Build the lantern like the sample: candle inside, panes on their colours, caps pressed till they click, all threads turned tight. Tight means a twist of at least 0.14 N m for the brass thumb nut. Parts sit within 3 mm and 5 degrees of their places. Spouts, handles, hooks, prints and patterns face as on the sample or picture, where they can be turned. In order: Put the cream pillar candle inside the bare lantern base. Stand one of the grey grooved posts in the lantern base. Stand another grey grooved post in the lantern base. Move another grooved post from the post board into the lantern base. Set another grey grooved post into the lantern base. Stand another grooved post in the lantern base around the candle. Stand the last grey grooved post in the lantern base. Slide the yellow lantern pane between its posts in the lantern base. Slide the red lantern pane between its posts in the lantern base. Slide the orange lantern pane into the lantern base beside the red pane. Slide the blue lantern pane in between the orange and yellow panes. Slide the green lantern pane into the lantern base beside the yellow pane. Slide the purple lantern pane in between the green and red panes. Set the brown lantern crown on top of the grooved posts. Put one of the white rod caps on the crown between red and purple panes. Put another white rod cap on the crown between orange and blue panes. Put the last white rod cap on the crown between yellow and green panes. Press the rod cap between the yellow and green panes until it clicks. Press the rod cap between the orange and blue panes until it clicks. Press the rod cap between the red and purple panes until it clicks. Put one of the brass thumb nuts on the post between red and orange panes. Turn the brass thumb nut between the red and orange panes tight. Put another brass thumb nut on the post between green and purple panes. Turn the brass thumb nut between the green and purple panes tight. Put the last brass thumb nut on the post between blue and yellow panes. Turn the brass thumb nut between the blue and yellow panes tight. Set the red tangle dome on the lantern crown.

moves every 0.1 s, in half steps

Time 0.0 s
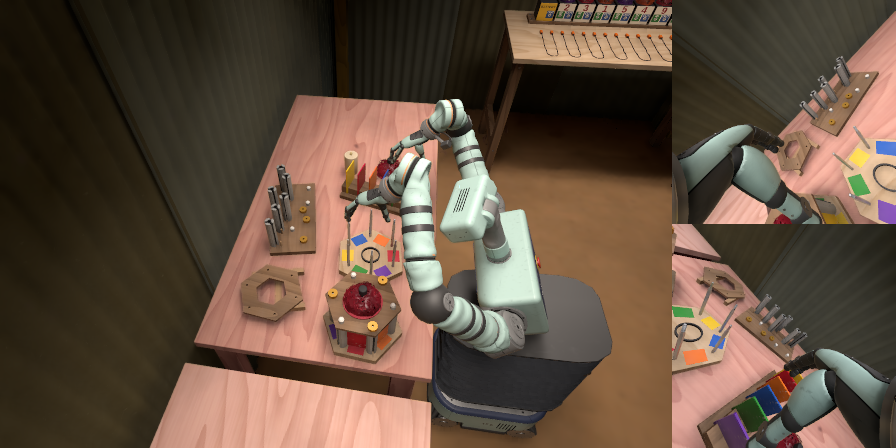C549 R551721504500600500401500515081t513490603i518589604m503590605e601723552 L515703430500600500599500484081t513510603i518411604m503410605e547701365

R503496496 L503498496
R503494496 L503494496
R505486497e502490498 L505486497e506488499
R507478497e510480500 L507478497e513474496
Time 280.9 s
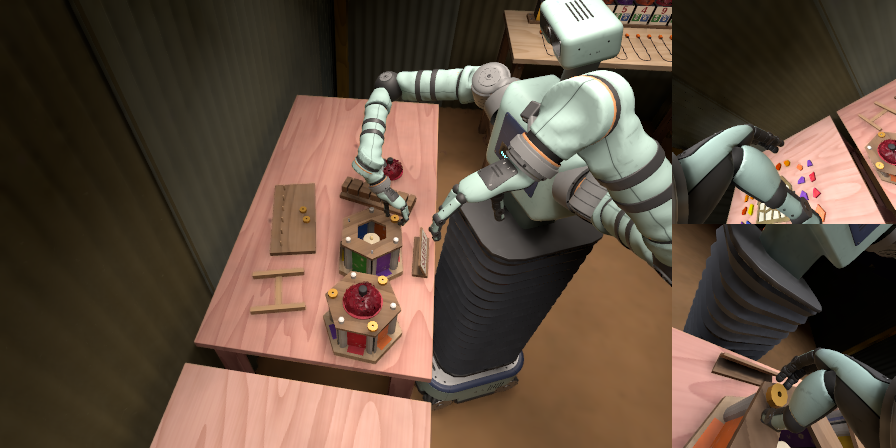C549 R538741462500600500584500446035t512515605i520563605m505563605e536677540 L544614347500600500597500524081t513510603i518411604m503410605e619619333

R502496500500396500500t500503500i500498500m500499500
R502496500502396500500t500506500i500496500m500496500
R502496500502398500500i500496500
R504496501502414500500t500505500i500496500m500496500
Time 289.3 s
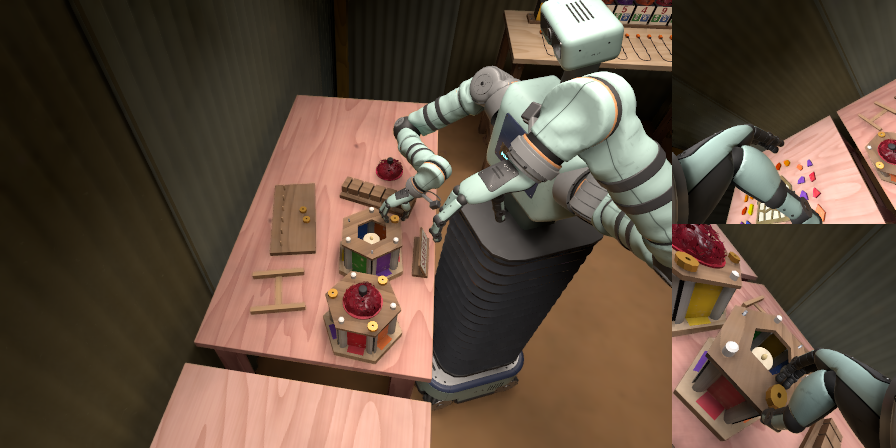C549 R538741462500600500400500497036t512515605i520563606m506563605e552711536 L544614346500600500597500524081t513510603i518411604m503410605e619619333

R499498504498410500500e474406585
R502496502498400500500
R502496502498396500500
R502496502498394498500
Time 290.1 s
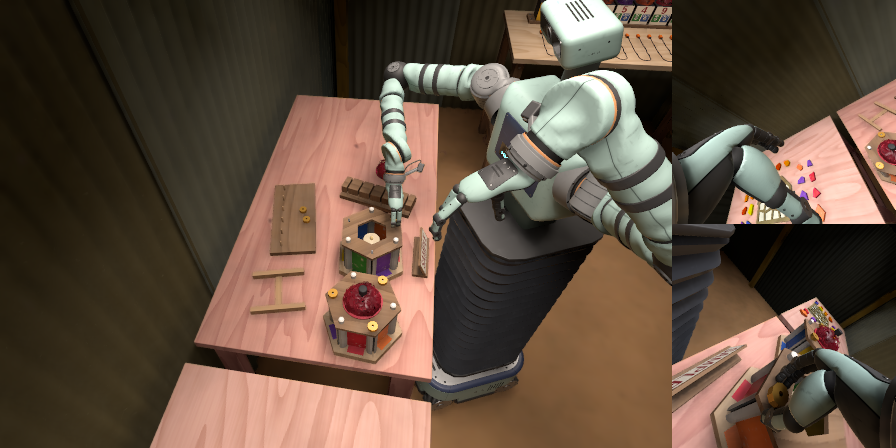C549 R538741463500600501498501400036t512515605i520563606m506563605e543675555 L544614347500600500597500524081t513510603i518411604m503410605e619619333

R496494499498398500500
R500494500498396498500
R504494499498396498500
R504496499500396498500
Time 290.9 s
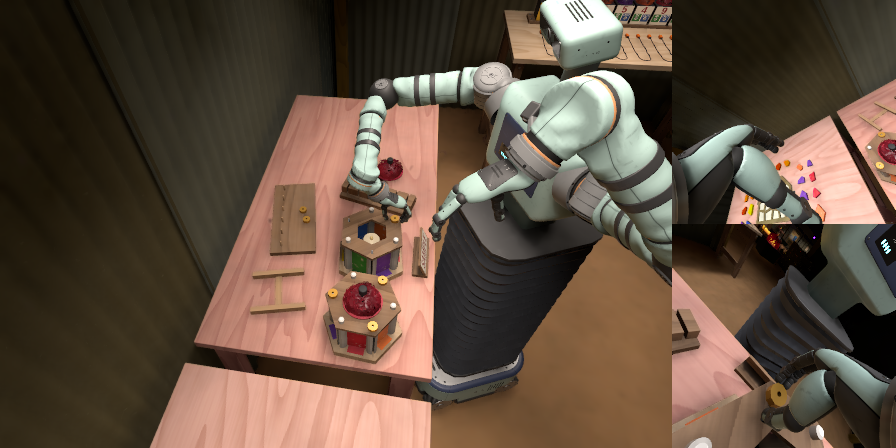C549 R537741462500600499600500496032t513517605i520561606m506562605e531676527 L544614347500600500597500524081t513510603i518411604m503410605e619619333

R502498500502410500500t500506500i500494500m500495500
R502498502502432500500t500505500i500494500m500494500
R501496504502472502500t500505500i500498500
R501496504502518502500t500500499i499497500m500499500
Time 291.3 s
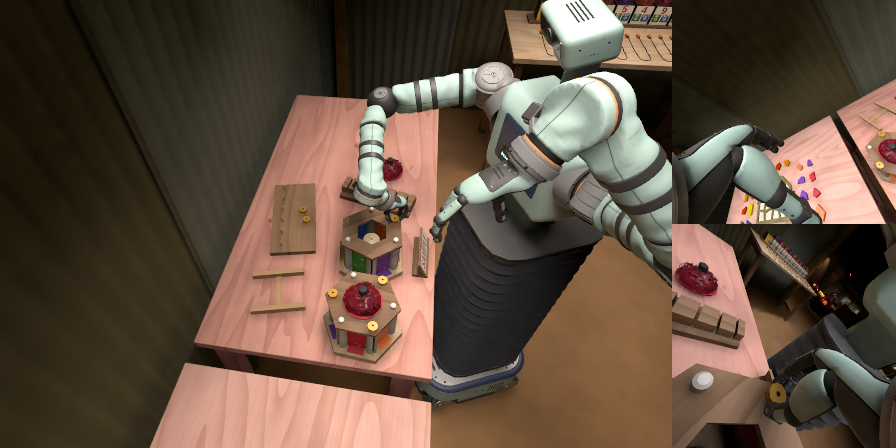C549 R538741462500600500591500542021t513523605i521556606m506557606e530675517 L544614346500600500597500524081t513510603i518411604m503410605e619619333

R501498504500560500500t500504499i499495499m499498499
R501498504500592500500t501508498i499493498m499496498e510504565 L501496506
R502498502500606500500i499494498
R500498502498610500500t502509498m500496498
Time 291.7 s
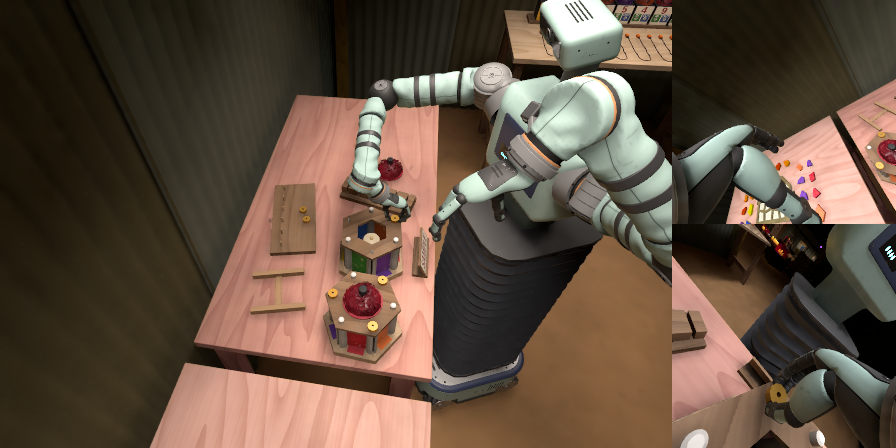C549 R538741462500600501599500483020t512523604i520555606m505556605e532676529 L544614347500600500597500524081t513510603i518411604m503410605e619619333

R500496502498610500500t502510497i499494498m500495498
R500498502500610500500i499493498
R502498502500610500500e531482571
R500498502500610502500
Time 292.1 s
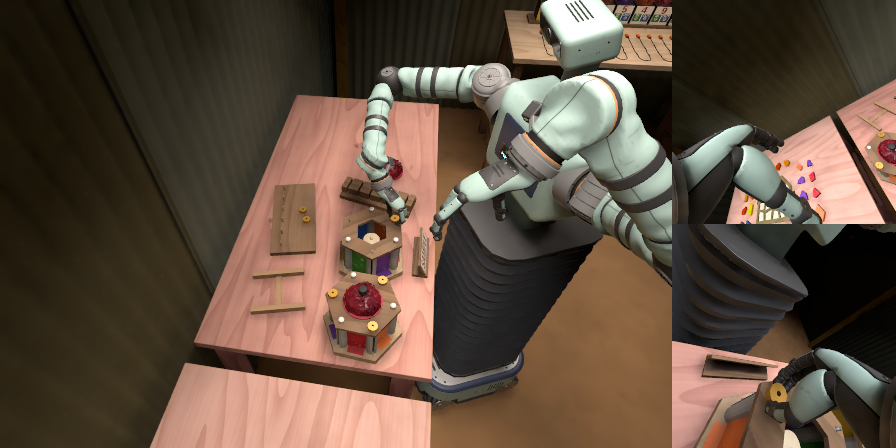C549 R538741462500600501555501416019t513524604i521556606m505556605e538674547 L544614347500600500597500524081t513510603i518411604m503410605e619619333

R500498502498608502500
R504498501498600500500e529518540
R504498501498596500500e536560535
R502498502498602500500
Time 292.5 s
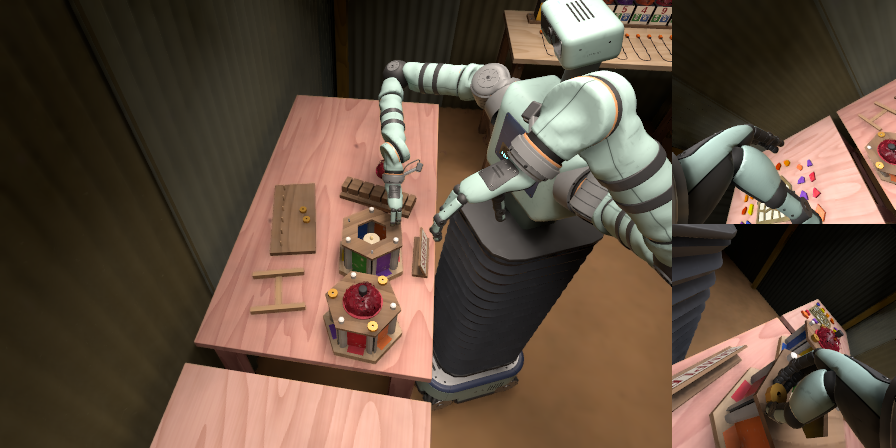C549 R538741462500600501481501402019t512524604i521555605m505556605e545677555 L544614347500600500597500524081t513510603i518411604m503410605e619619333

R502498502498610502500
R500496500499612504500
R500496500500612502500
R500496500500612502500
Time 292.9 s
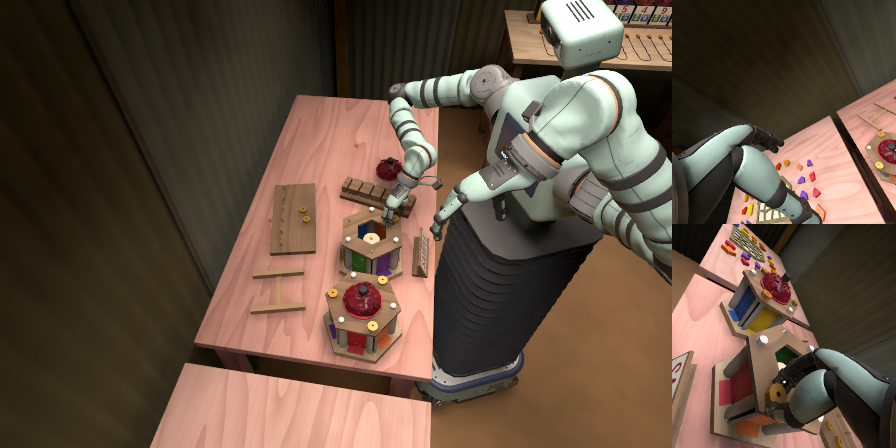C549 R538741462501600500415501447019t513523604i521555606m505556605e548695549 L545614347500600500597500524081t513510603i518411604m503410605e619619333

R500496500502604502500t500506499i499496499m500498499
R500496502502586502500t500501500i500499500m500499500
R502496500502562502500t500499500i500501500m500501500
R502496500502530502500i500502500m500502500
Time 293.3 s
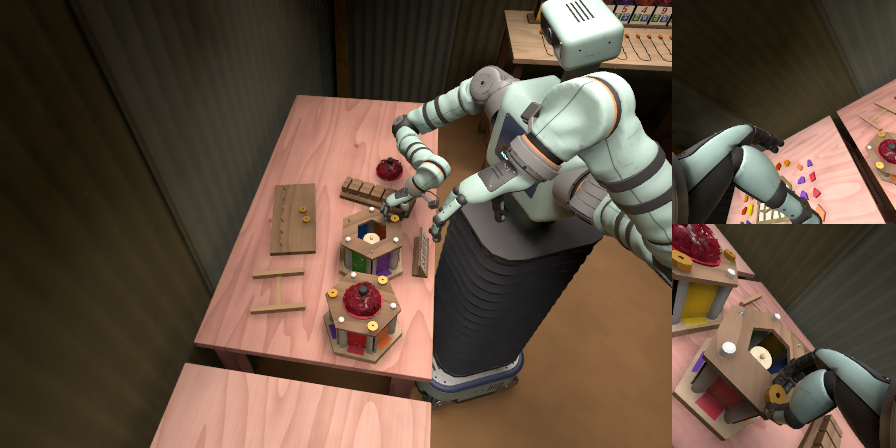C549 R538741462501600500400501510022t512521605i521555606m505556605e553713533 L544614346500600500597500524081t513510603i518411604m503410605e619619333

Rt501499500i500503500m500503500
Rt501498500i500504500m500503500
Rt501494500i500507500m500506500
Rt500495500
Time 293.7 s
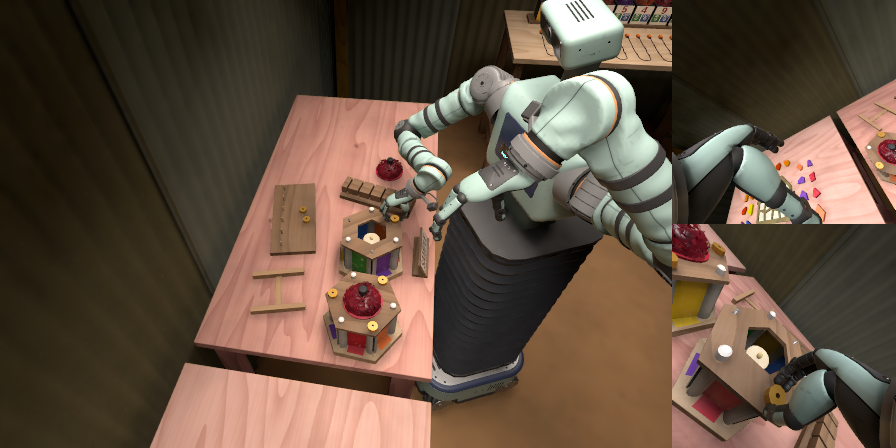C549 R537741462500600500401500513028t513519604i521560606m505560605e553714531 L544614347500600500597500524081t513510603i518411604m503410605e619619333

R502498502500492500500i499504500
R502500502500480500500t500499500
R502500502500454500500
R502498502500426500500e470424570
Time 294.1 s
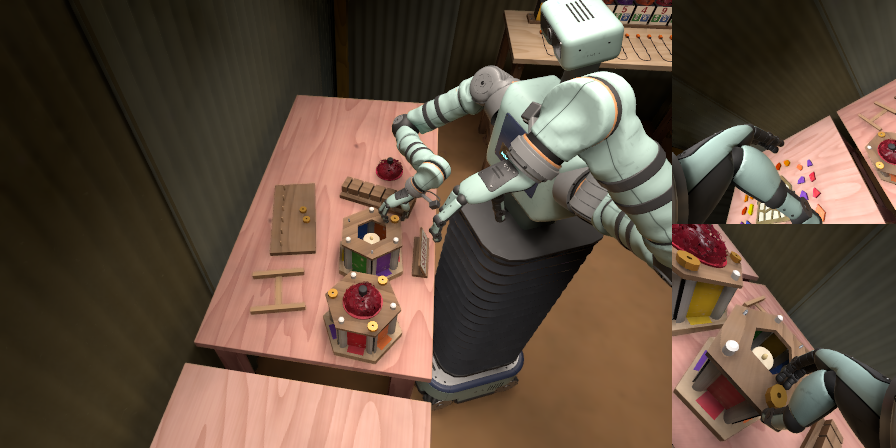C549 R538741462500600500400500501035t513516604i520563606m505563605e551709537 L544614346500600500597500524081t513510603i518411604m503410605e619619333

R502496502498408500500
R501496504498400500500
R502496502498396500500
R502496502498396500500
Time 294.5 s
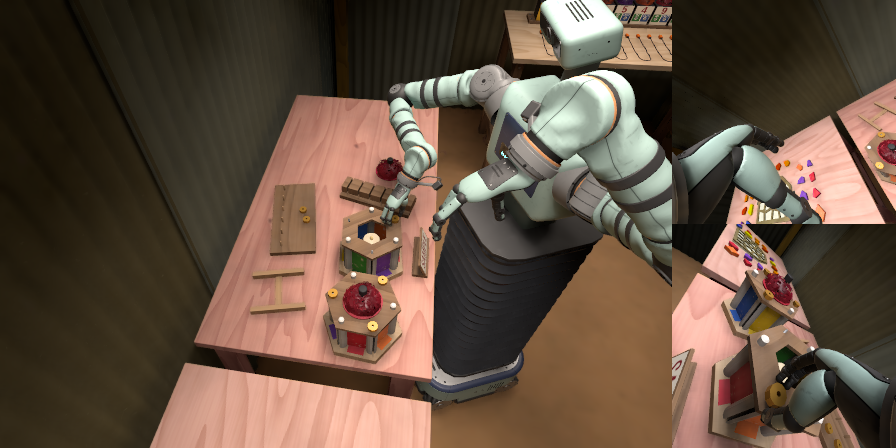C549 R538741462500600501422500437035t513516604i520563606m505563605e548691553 L544614347500600500597500524081t513510603i518411604m503410605e619619333

R502496500498396498500
R502496500498396498500
R500496502498398498500
R496494501498402500500
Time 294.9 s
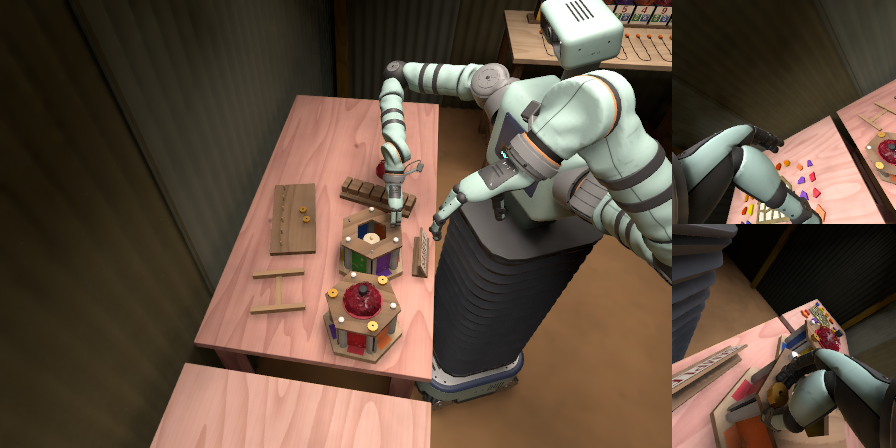C549 R538741463500600501490501401035t513516604i520563606m505563605e543674554 L544614347500600500597500524081t513510603i518411604m503410605e619619333

R496494499498402500500
R502494498500398498500
R504494499500396498500
R504496499500396498500
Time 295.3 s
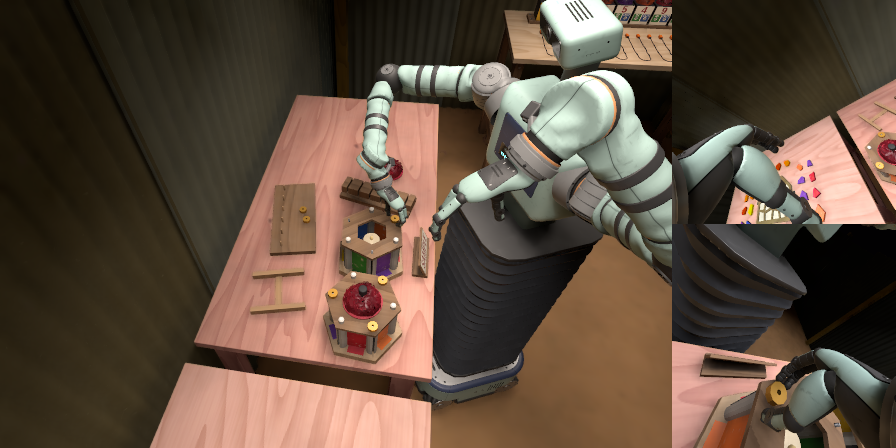C549 R537741462499600500560501420035t513516604i520563606m505563605e537674544 L544614347500600500597500524081t513510603i518411604m503410605e619619333

R504496501500396498500
R504496501500398500500t500501500i500499500
R502498500502396500500t500505500i500494500m500496500
R502498500502396500500e478488410
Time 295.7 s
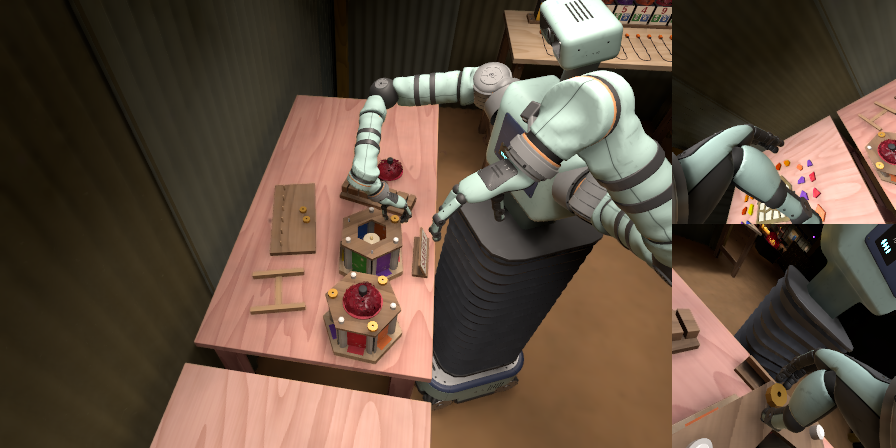C549 R537741462500600499600500496033t513517604i520562606m505563605e531675527 L544614347500600500597500524081t513510603i518411604m503410605e619619333

R502496500502410500500t500505500i500494500m500496501
R502496502502432502500t500504500i500494500m500496501
R502496502502470502500t500504500i500494500m500495500
R501498504502514500500t500504500i500499500m500494500
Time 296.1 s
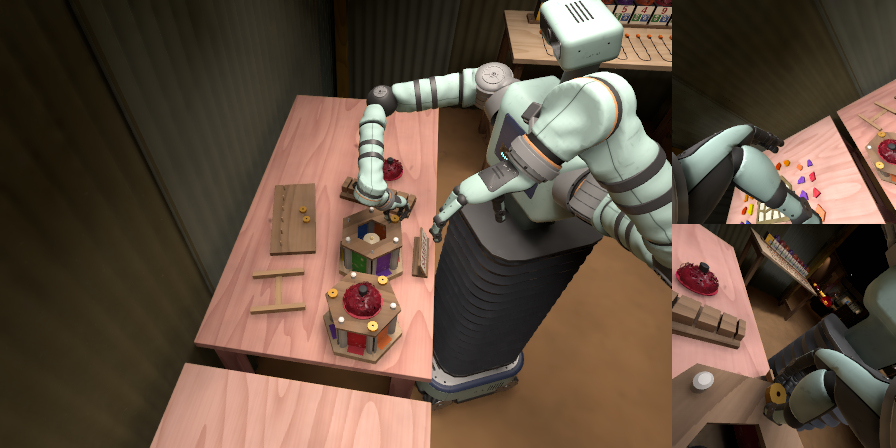C549 R538741462500600500590500543022t513522605i520556606m505557606e529673516 L544614346500600500597500524081t513510603i518411604m503410605e619619333

R501498504500554500500t500499500m500494500
R499498504500580500500t500502500i499496499m500499500
R499498504500592500500t501506498i499493498m500498498
R502498502500596500500t502511497i499491498m500496497
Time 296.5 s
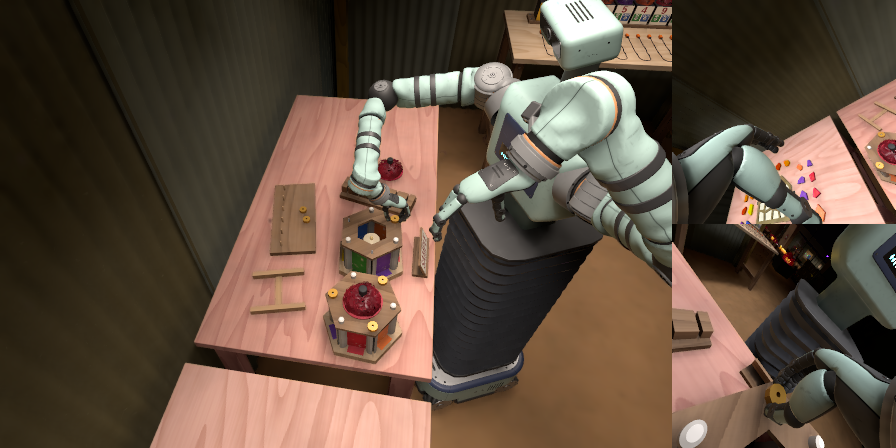C549 R538741462500600500600500501021t512522605i520556606m505556606e531675527 L544614347500600500597500524081t513510603i518411604m503410605e619619333

R502498502498598502500t502512497m500494497
R500498502498598502500
R500498502498588500500e525488564
R502498502498572500500
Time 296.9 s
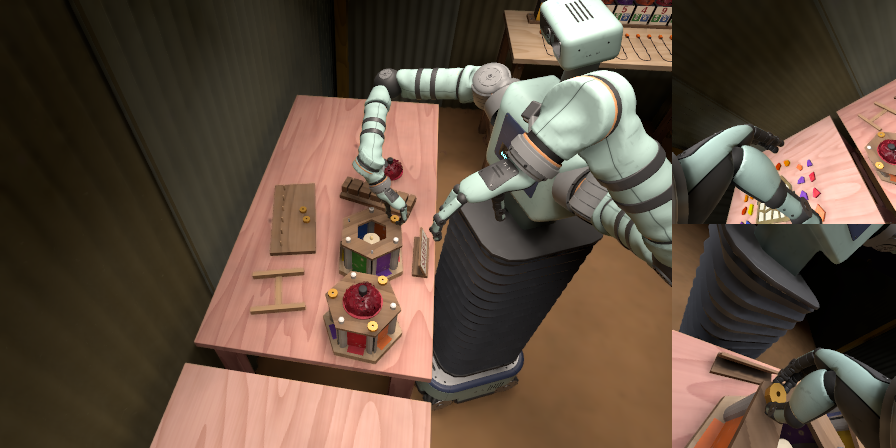C549 R537741462499600500571501429019t512523604i521555606m505555605e537674543 L544614347500600500597500524081t513510603i518411604m503410605e619619333

R502496502498546500500t502510497
hold
R500498500500504500500
hold
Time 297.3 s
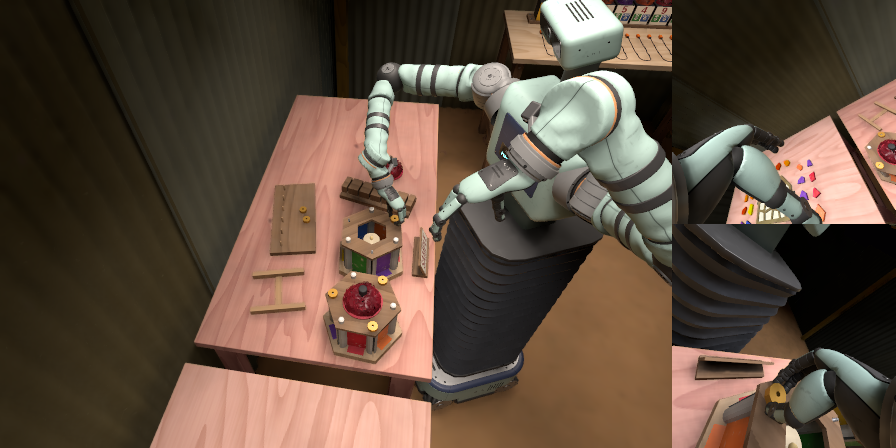C549 R537741462500600500555500417019t512523604i521555606m505555605e538673547 L544614347500600500597500524081t513510603i518411604m503410605e619619333

R502496502
R502498502500510500500t503517495i498488496m500492497
R502502502500526500500t503523492i498485495m499490496
R502502502500544500500
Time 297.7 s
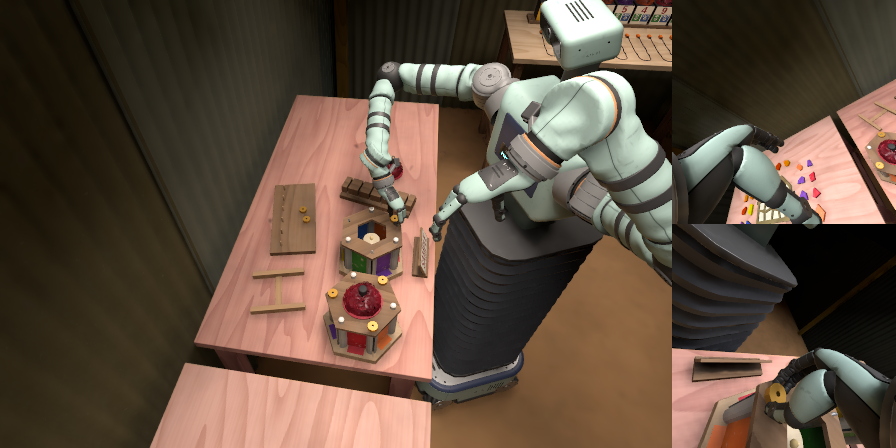C549 R537741462500600500547500412018t513523604i521554606m505554605e539672548 L544614347500600500597500524081t513510603i518411604m503410605e619619333

R501502504500562500500t504524491m499490496
R501502504500572500500
R504502503500576500500
R502502502498556500500
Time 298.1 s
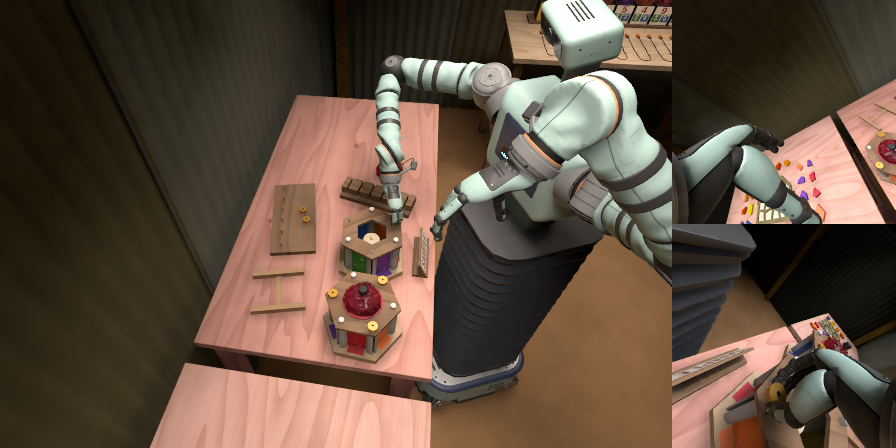C549 R538741462500600501498501400017t512524604i522554606m504553605e542671553 L544614347500600500597500524081t513510603i518411604m503410605e619619333

R502502502498526500500
hold
hold
R502502500500502500500
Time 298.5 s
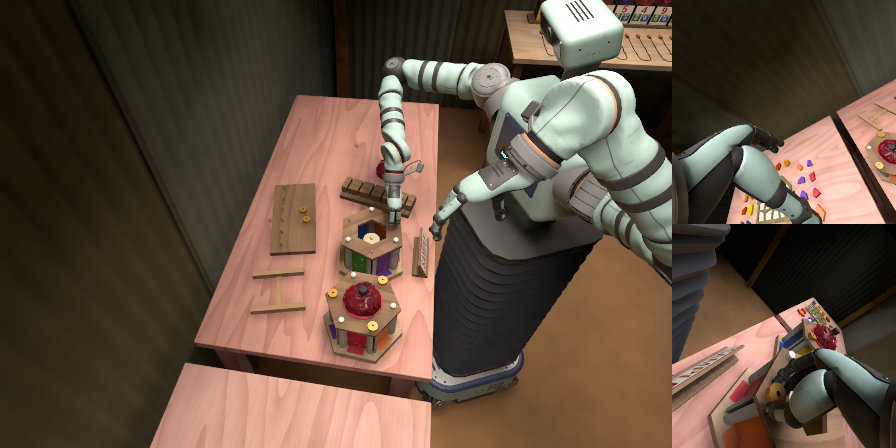C549 R537741462500600500487500401017t513524604i522554606m504553604e543673554 L544614347500600500597500524081t513510603i518411604m503410605e619619333

R504502503500516500500
R504504503502532500500
R504504501502552500500i496485494
R504502501500570500500
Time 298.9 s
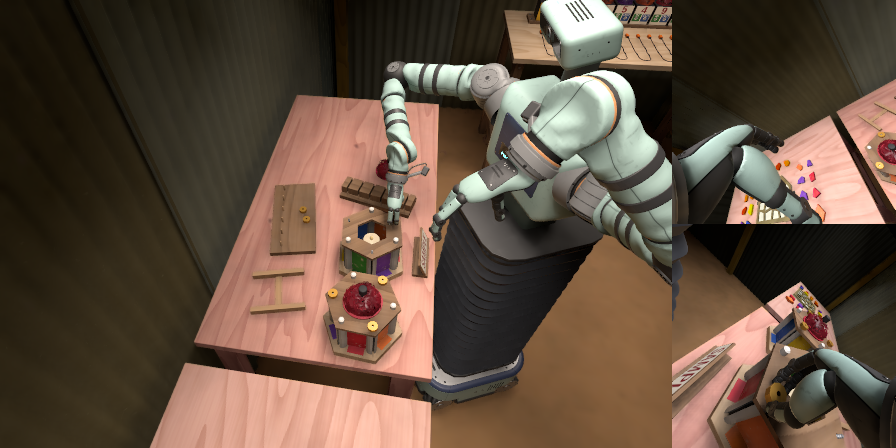C549 R538741462500600500464501407017t512524604i521554606m504553604e545678555 L544614347500600500597500524081t513510603i518411604m503410605e619619333

R504502503500576502500
R502502500500572502500
R502502500500546502500
R502502500500518500500
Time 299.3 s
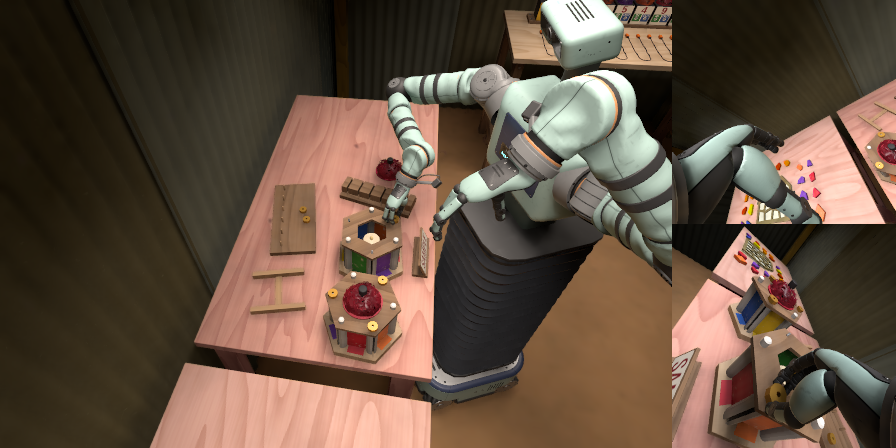C549 R538741462499600500425499433017t513524604i520554605m504553604e547689552 L544614347500600500597500524081t513510603i518411604m503410605e619619333

hold
R502502502500500500500
hold
hold
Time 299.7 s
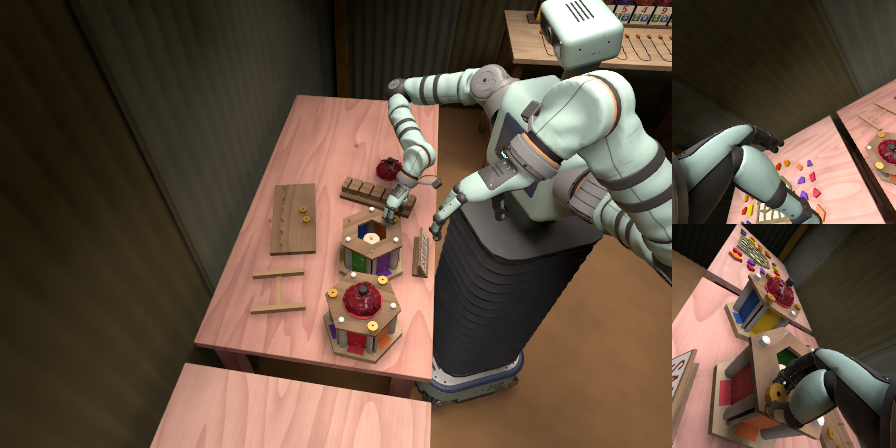C549 R538741462500600499424499435017t513524604i520554605m504553604e547689552 L544614347500600500597500524081t513510603i518411604m503410605e619619333

R502502500502546500500
R502504500502592498500
R502502500500602500500i498485495m501492497
R504502503502598500500
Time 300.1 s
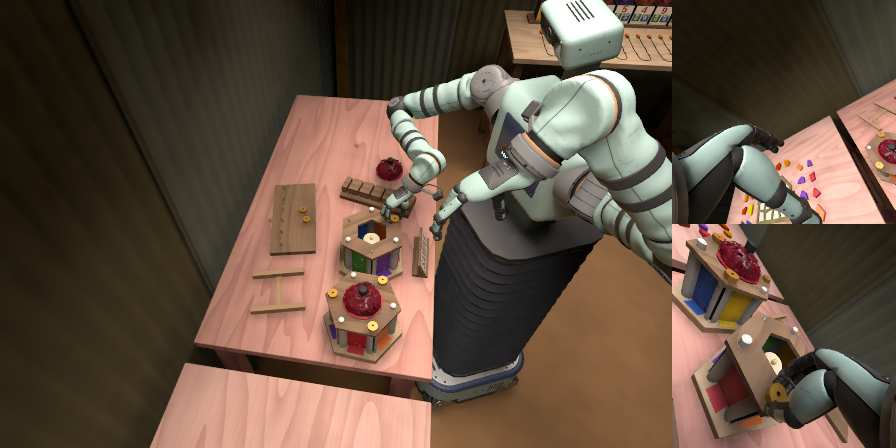C549 R538741462501600499402501481017t513523604i520554605m505553604e548702541 L544614347500600500597500524081t513510603i518411604m503410605e619619333

R502502500502568502500
hold
R502502500500506502500
R502502500500502500500
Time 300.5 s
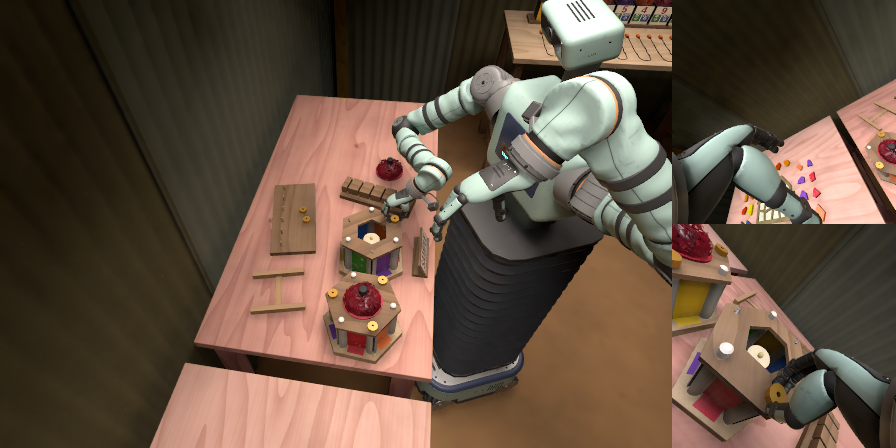C549 R538741462499600499401500511017t512523604i521553605m506553605e551711533 L545614347500600500597500524081t513510603i518411604m503410605e619619333

hold
hold
R502500500502486500500t505522492i497488496m499492497
R502498500502474500500t503510498i498494499m500496499
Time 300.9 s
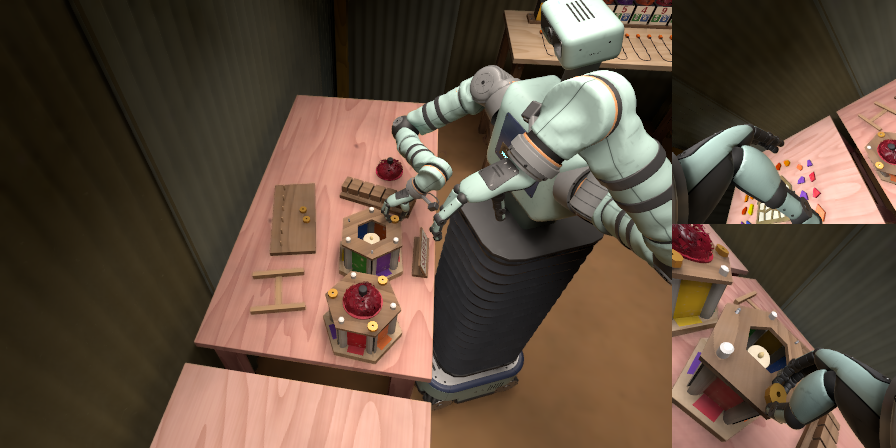C549 R538741462500600500401500510017t512523604i521553605m506553605e551711534 L544614347500600500597500524081t513510603i518411604m503410605e619619333

R502498500500480500500t499500500i501500500m501500500
Rt499499500i501500500m500501500
Rt499499500i500501500m500502500
Rt500499500i500502500m500503500
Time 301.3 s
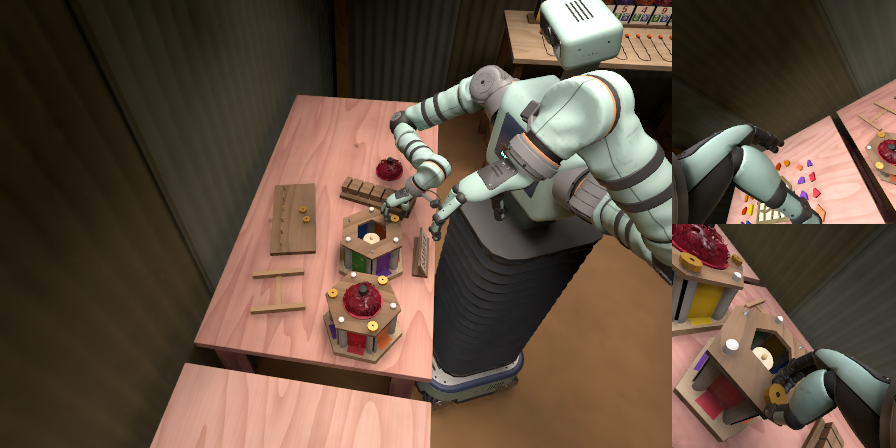C549 R538741462499600500400499499021t512521604i522555606m506554605e550708536 L544614347500600500597500524081t513510603i518411604m503410605e619619333

Rt500497500i500504500m500504500
R502498500500494500500t500493500i499509500m500509500
R500496500500482500500t500494500i499507500m500507500
R500494502500464500500t501497500
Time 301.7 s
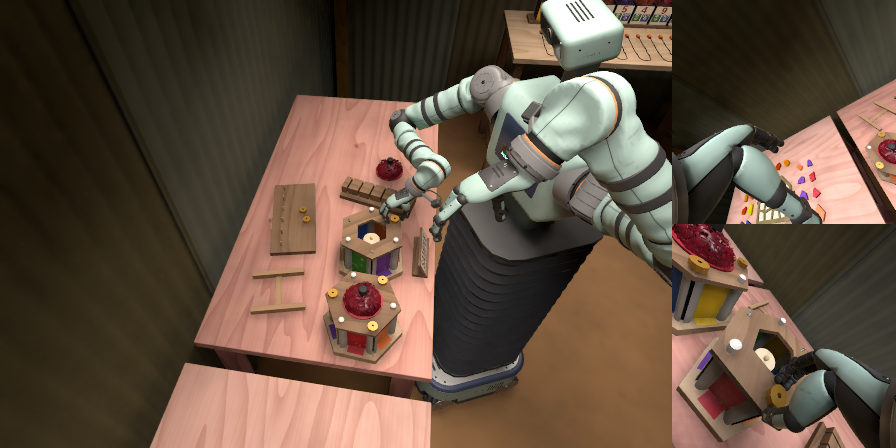C549 R538741462499600500400499493034t512516605i521562606m506562605e549707537 L544614347500600500597500524081t513510603i518411604m503410605e619619333

R502496502500440498500
R502498502500422498500
R502496502498412500500e495422568
R502496502498408500500
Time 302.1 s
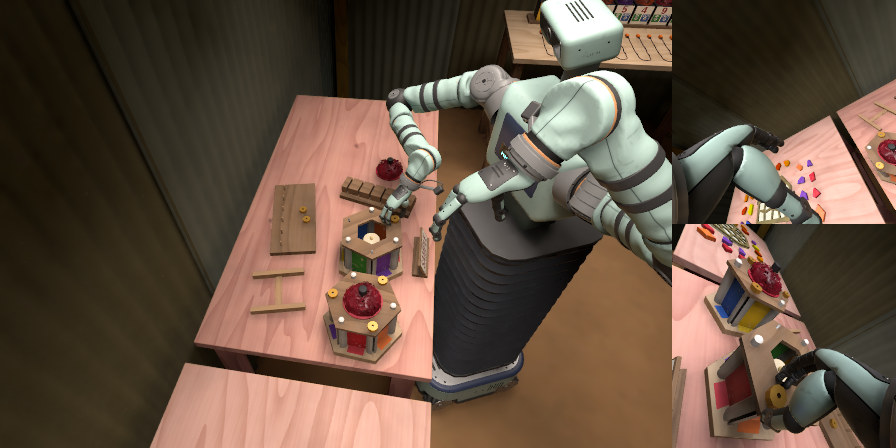C549 R538741462500600501418500443036t513515604i521563606m506563605e547693550 L544614347500600500597500524081t513510603i518411604m503410605e619619333

R502496502498406500500
R502498502498408498500t500505500i499493499m500495500
R500498502500408498500
R500496500498416500500t500505500i500494500
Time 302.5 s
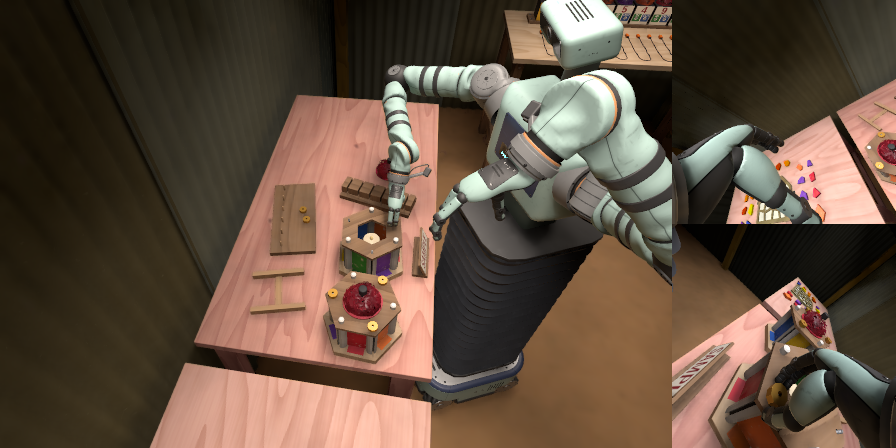C549 R538741462500600501475501403029t513518604i520558605m506560605e545677555 L544614347500600500597500524081t513510603i518411604m503410605e619619333

R498494500498436500500t500505500i500496500m500495500
R498494500498460498500i500496500m500495500
R502496500498480498500t500504500m500495500
Rt500499500i500500499m500495500
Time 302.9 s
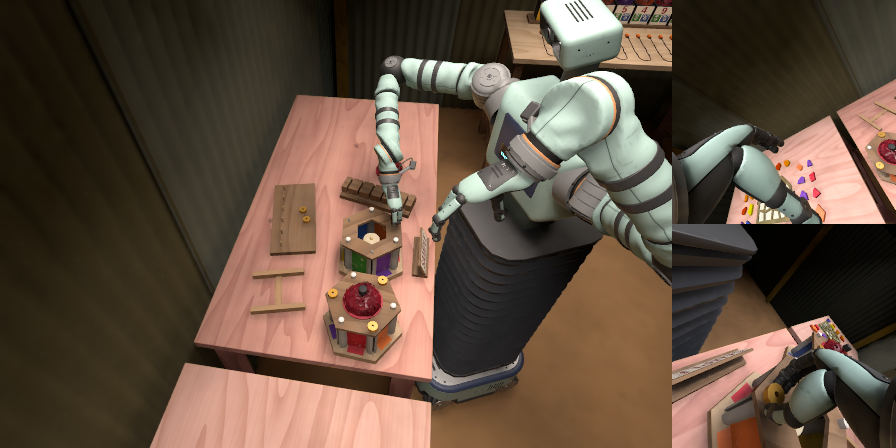C549 R537741462500600500507500400022t513521605i520556605m506555605e541670553 L544614347500600500597500524081t513510603i518411604m503410605e619619333

R504498503500500500500m500495500
Rt500506498i500497499m499499499
Rt501515496i499492499m499495497
R504500503502508500500t502523492i498488497m499490495
R504502503502522500500t502521493m500491496
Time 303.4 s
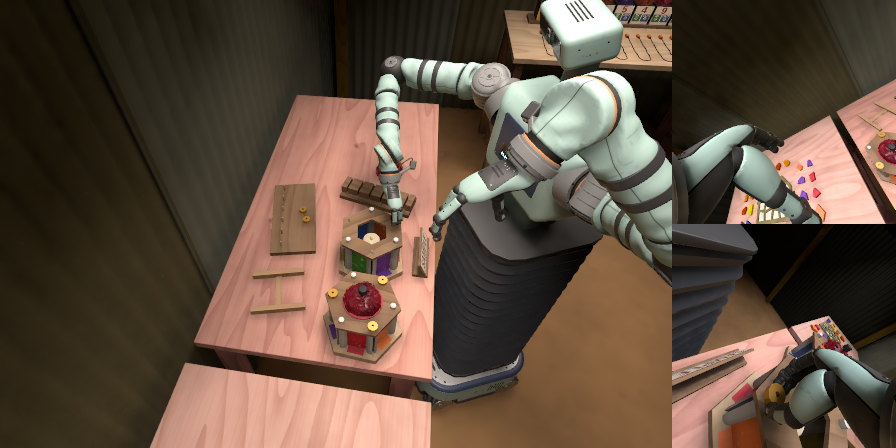C549 R537741462500600500506500400018t512523604i520555605m505553605e541671553 L544614347500600500597500524081t513510603i518411604m503410605e619619333

R506504503500538500500
R506502501500556500500t504522493i498488497m500490496
R506502501500570500500t504523492i499488496
R504502503500574500500t505523492
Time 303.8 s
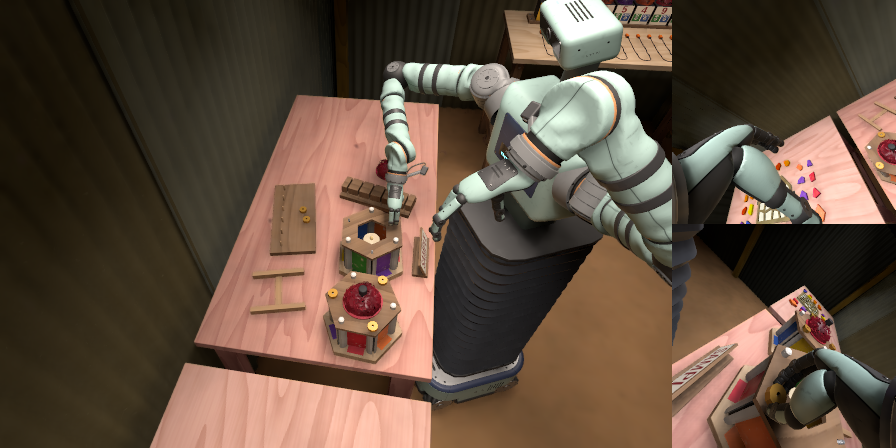C549 R538741462500600500467501405017t510524604i520554605m506553605e545678555 L544614347500600500597500524081t513510603i518411604m503410605e619619333

R504502503500562500500t506523492
R504502501500532502500
hold
R504502501500502500500
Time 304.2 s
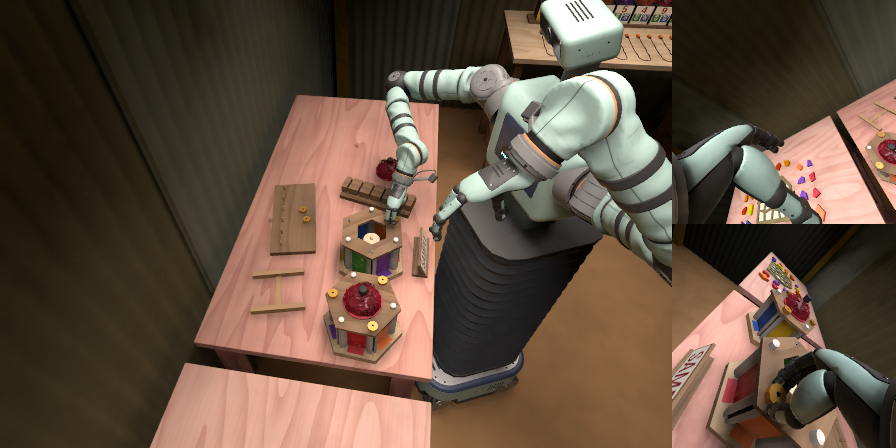C549 R537741462499600500443500418017t510524604i521553605m506553605e546684555 L544614347500600500597500524081t513510603i518411604m503410605e619619333

hold
hold
R504502501500514500500t507523492i497488496
R506502499500536500500
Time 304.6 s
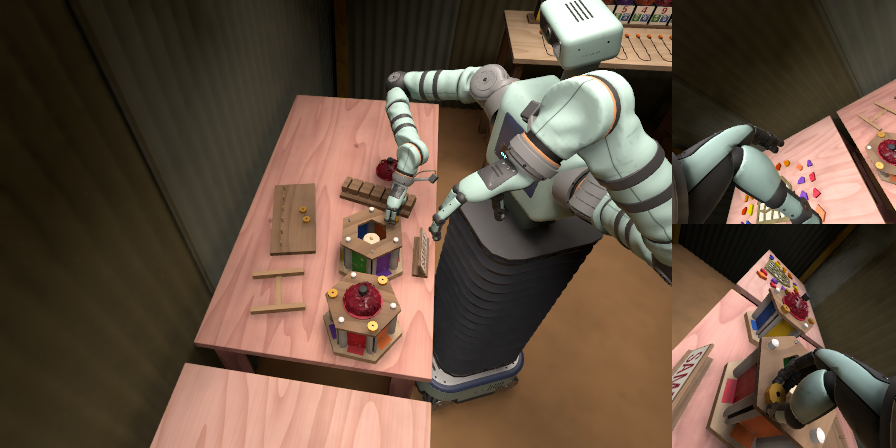C549 R537741462500600500439500421017t511524604i521553605m506553605e547685554 L544614347500600500597500524081t513510603i518411604m503410605e619619333

R506504499500566500500
R506504499500584500500
R504502499500560500500
hold
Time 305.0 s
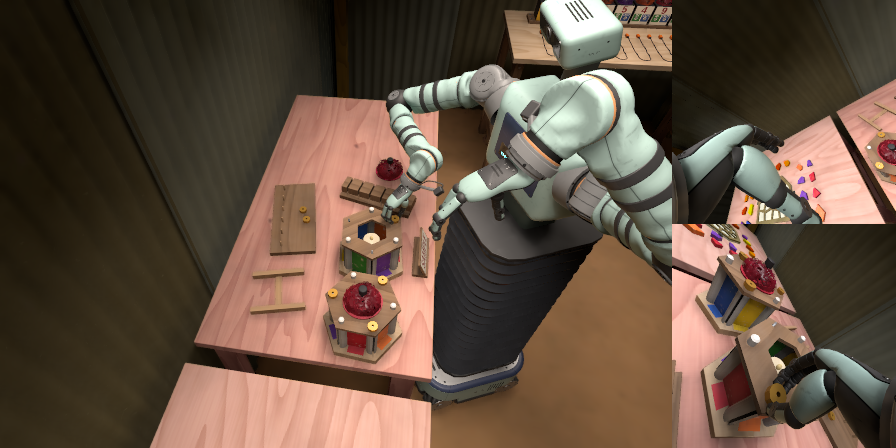C549 R538741462500600500409500458017t511523604i520554605m506553605e547697546 L544614347500600500597500524081t513510603i518411604m503410605e619619333

Rt507523492m499490496
R504502499
R504502499500502500500
R504502499500516500500e499512484
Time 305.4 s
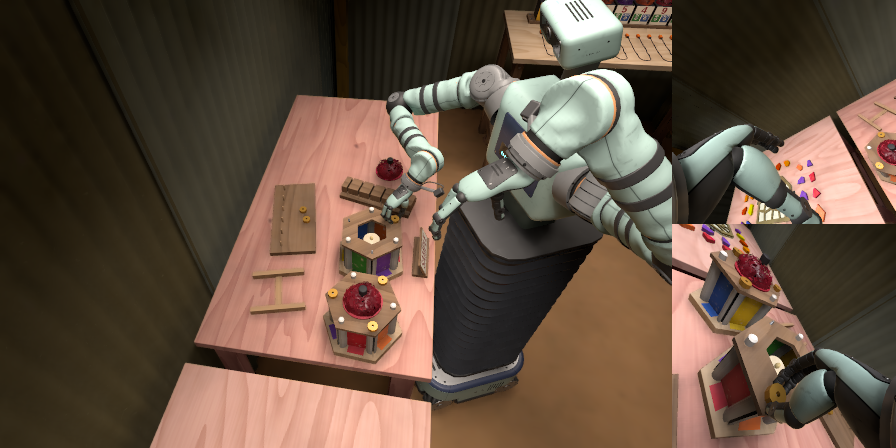C549 R538741462500600500409499460017t512523604i520554605m505553605e547698546 L544614347500600500597500524081t513510603i518411604m503410605e619619333

R505504497500534500500
R505504497500560498500
R504504499500580498500
R505504497502558500500
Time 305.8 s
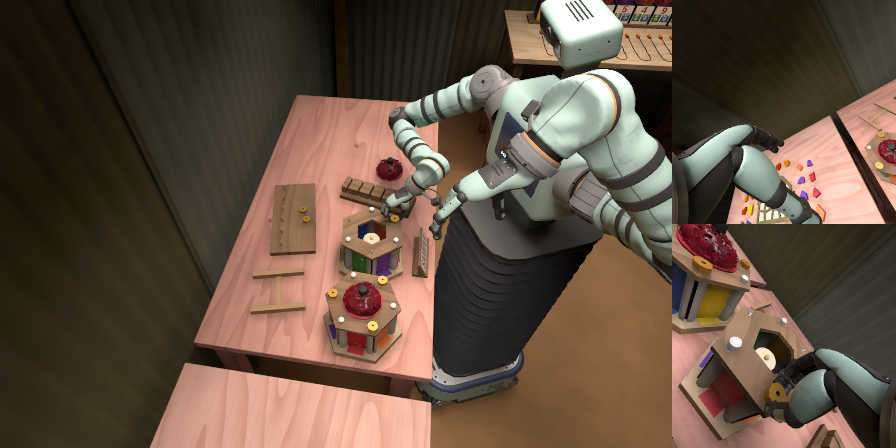C549 R538741463500600499400500501017t514523604i520554605m505552604e550709536 L544614347500600500597500524081t513510603i518411604m503410605e619619333

R505504495502522502500
hold
hold
R503500496t505520493i498488496m500493497
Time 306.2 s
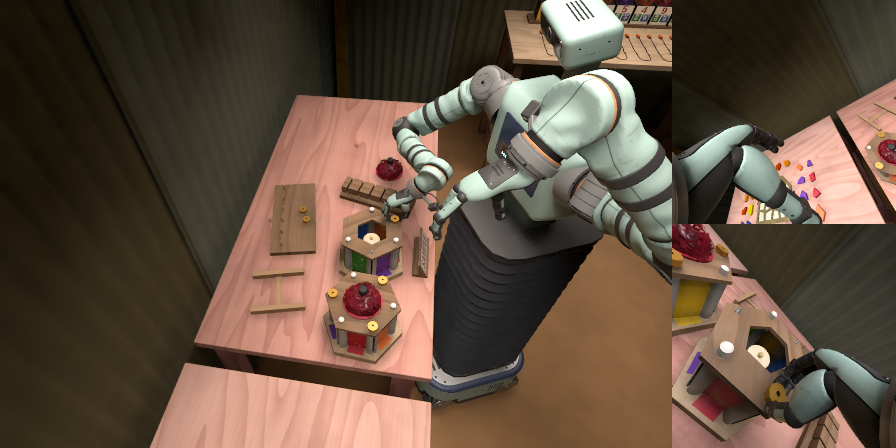C549 R538741462499600500401499511017t513523604i520554605m505552605e552712532 L544614347500600500597500524081t513510603i518411604m503410605e619619333

Rt502509498i499495499m500497499
R503500496t500499500i500501500m500501500
Rt500499500
Rt500499500i500502500m500502500
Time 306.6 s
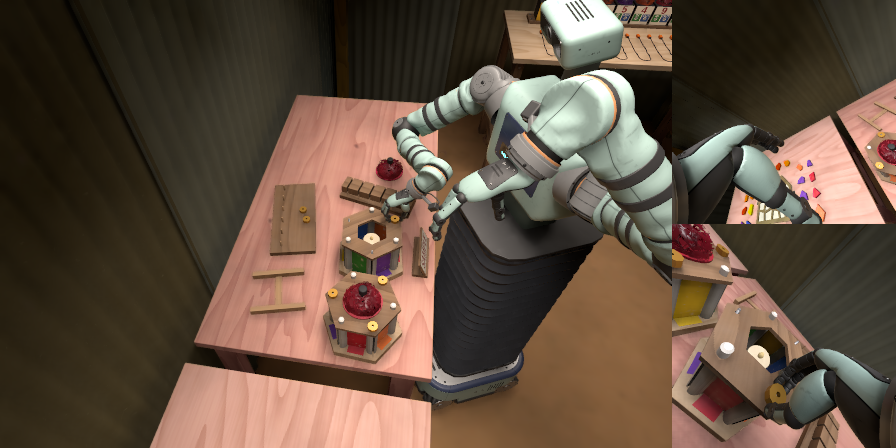C549 R538741462499600500401499511021t512521604i520556605m505554605e552712532 L544614347500600500597500524081t513510603i518411604m503410605e619619333

Rt501498500i500502500m500502500
Rt501496500i500505500m500505500
R502496500500494500500t501493500i500506500m500509500
R500494502500484500500t500495500m500510500
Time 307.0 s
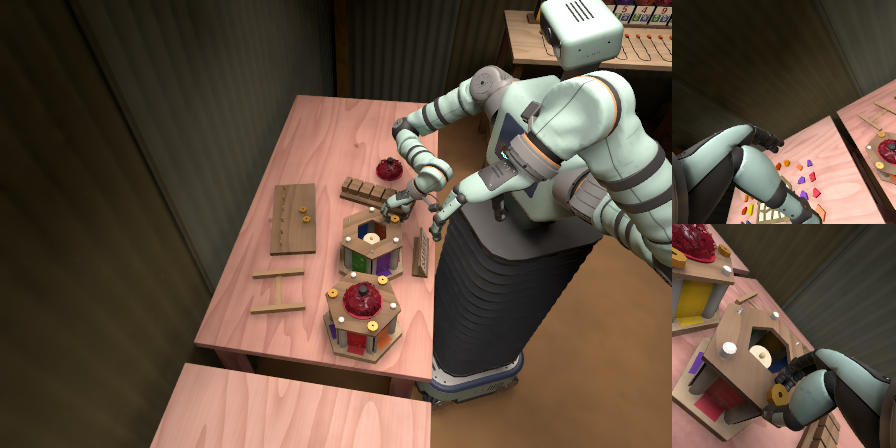C549 R538741462500600500400500509029t513518604i520560605m505559605e551712532 L544614347500600500597500524081t513510603i518411604m503410605e619619333

R499496504500464498500m500505500
R501496504500436498500e476434561
R502496502498416500500m500499500
R500496502498406500500t500501500
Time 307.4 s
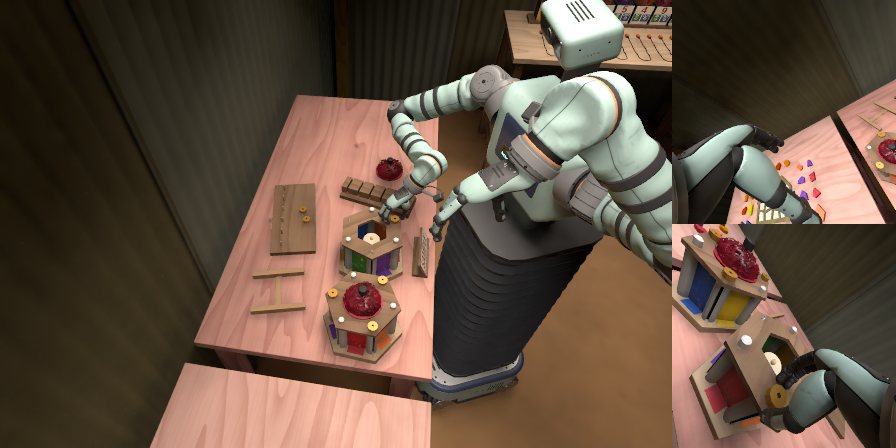C549 R538741462500600501403500475036t513515604i520563605m505564605e548700544 L544614347500600500597500524081t513510603i518411604m503410605e619619333

R502496502498402500500t500501500
R502496502498400500500
R502498502498400498500t500505500i500495500m500496500
R502498500500400498500
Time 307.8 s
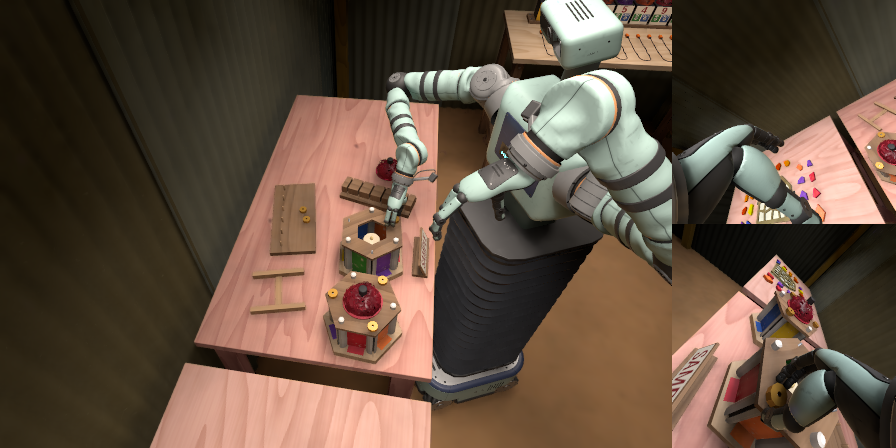C549 R538741462500600501446501416035t513516604i520562605m505564605e546683555 L544614347500600500597500524081t513510603i518411604m503410605e619619333

R500496500498410498500i500495500m500496500
R498494500498432498500t500504500i500495500m500496500
R498494500498456500500t500504500i500495500m500496500e481460484
R500496500498480500500i500495500m500496500
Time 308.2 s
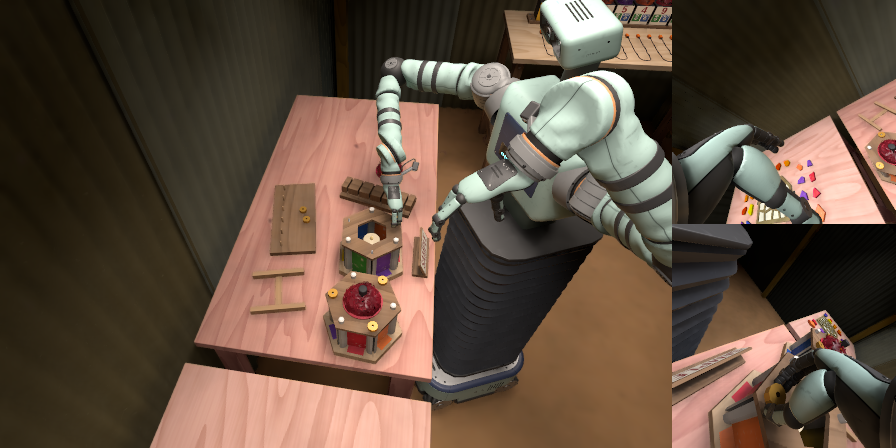C549 R538741462500600500505500400023t513521605i520556606m505558605e541671553 L544614347500600500597500524081t513510603i518411604m503410605e619619333

R502496502t499499500i500501500m500496501
Rt499499500m500496501
Rm500495500
R502500502500506500500t500504499i500496499m500498499
